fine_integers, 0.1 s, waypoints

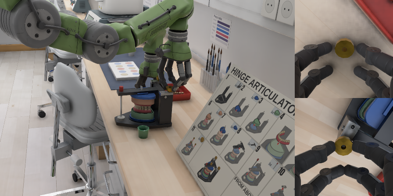R 532 14 996, -1 0 -100, -49 87 0, 18, tips 18 -17 146, 18 17 147, -18 6 142, -18 -6 142. L 522 219 866, 0 0 -100, 68 -73 0, 32, tips 19 24 147, 18 -24 147, -18 -23 147, -18 23 146. Base. Camera 150 -924 1396, 27 87 -41, 96 -28 4
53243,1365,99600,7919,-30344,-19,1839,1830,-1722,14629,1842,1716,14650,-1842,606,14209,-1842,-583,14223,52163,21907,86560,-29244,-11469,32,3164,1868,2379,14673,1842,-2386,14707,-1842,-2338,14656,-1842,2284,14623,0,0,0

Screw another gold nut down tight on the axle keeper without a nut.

53374,114,99646,-3568,-31163,-48,415,1841,-437,14115,1842,-308,13824,-1842,-147,13915,-1842,184,13835,52111,21908,86573,-29245,-11476,50,3219,1865,2364,14670,1842,-2471,14634,-1842,-2348,14650,-1842,2159,14613,29,-4,4
